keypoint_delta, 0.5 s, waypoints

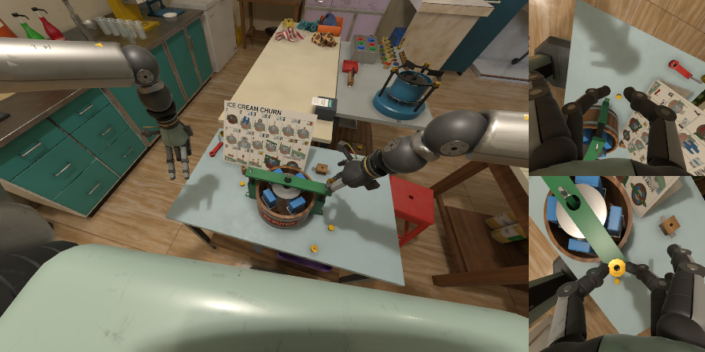R 224 489 307, -28 91 29, 73 0 69, 19, tips 0 -19 144, 23 77 145, 0 18 146, -23 82 143. L -281 493 421, -1 100 -1, -3 1 100, 19, tips 0 19 145, 23 -101 131, 0 -17 146, -23 -101 131. Base. Camera 736, 0 83 56, 100 0 0

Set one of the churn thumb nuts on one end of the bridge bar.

R500506499511500511489500490t500522490i500500500m500467483r500500500 L500500500501500504501500495t500501500i500498498m500500500r500498498 B500500500
